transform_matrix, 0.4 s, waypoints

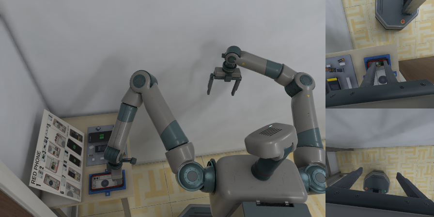R 618 23 289, 0 0 -100, 0 -100 0, 128. L 194 564 45, 0 0 -100, -98 -18 0, 29. Base. Camera -321 378 1225, 65 -2 -76, 2 -100 4
right matrix: 1.000 0.000 -0.002 0.618 0.000 -1.000 -0.002 0.023 -0.002 0.002 -1.000 0.289; gripper: 0.128
left matrix: 0.182 -0.983 0.003 0.194 -0.983 -0.182 -0.003 0.564 0.003 -0.003 -1.000 0.045; gripper: 0.029
base: 0.000 0.000 0.000

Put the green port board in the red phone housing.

right matrix: 1.000 0.000 -0.002 0.618 0.000 -1.000 0.000 0.023 -0.002 0.000 -1.000 0.289
left matrix: 0.186 -0.982 0.000 0.195 -0.982 -0.186 0.004 0.563 -0.004 -0.001 -1.000 0.041; gripper: 0.023
